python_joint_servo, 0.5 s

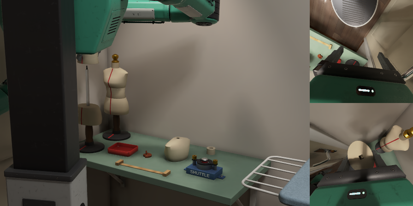R joints 74 18 -90 107 -125 66 41, 532 95 381, 30 39 -87, 79 -61 0, 67. L joints -17 3 -23 129 -4 -111 22, 297 135 198, 0 0 -100, 0 100 0, 110. Torso joints 899. Base. Camera -1189 -468 659, 95 16 -25, 17 -99 1
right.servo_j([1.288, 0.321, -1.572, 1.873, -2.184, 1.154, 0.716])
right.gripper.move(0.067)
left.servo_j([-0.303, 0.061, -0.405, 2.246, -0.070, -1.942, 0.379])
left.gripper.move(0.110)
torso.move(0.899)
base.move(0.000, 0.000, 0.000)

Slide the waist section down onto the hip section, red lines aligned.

right.servo_j([1.272, 0.297, -1.586, 1.823, -2.192, 1.124, 0.671])
right.gripper.move(0.057)
